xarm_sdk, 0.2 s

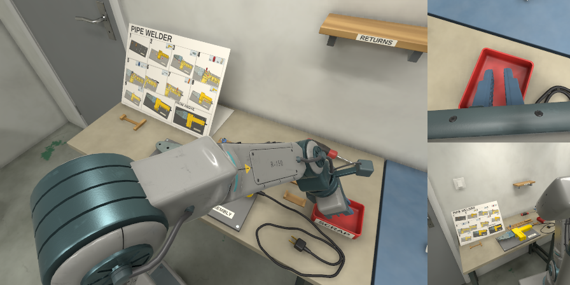R 582 -247 48, 39 -54 -75, -81 -59 0, 14. Camera 192 -193 567, 49 46 -74, 67 -74 -3
arm.set_servo_cartesian([582.2, -246.7, 47.8, -179.9, -41.6, -53.9])
arm.set_gripper_position(107)

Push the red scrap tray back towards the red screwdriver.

arm.set_servo_cartesian([586.3, -246.3, 27.7, -179.9, -41.6, -54.0])
